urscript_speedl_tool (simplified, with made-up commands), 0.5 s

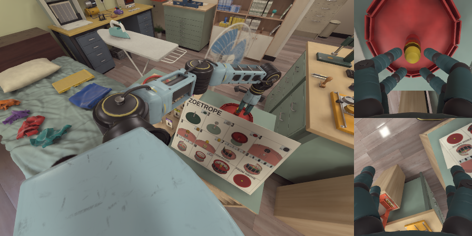R 423 268 -68, 0 100 0, -52 0 85, 112, tips 19 -66 131, 19 66 131, -19 66 131, -19 -66 131. L 361 502 418, 0 100 0, 54 0 84, 32, tips 19 24 131, 19 -24 131, -19 -18 131, -19 19 131. Base. Head 59 54. Camera 623, 0 81 59, 100 0 0

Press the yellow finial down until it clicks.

right: speedl(in_tool([0.000, 0.000, 0.000, 0.00, 0.00, 0.00]), a=5)
right: rq_move(0)
right: set_thumb([0.000, 0.000, 0.000])
right: set_index([0.000, 0.000, 0.000])
right: set_middle([0.000, 0.000, 0.000])
right: set_ring([0.000, 0.000, 0.000])
left: speedl(in_tool([0.002, 0.000, -0.016, 0.00, 0.00, 0.00]), a=5)
left: rq_move(203)
left: set_thumb([0.000, -0.005, 0.000])
left: set_index([0.000, 0.011, -0.002])
left: set_middle([0.000, 0.009, -0.002])
left: set_ring([0.000, -0.008, -0.002])
set_base([0.000, 0.000, 0.000])
set_head([0.00, 0.00])
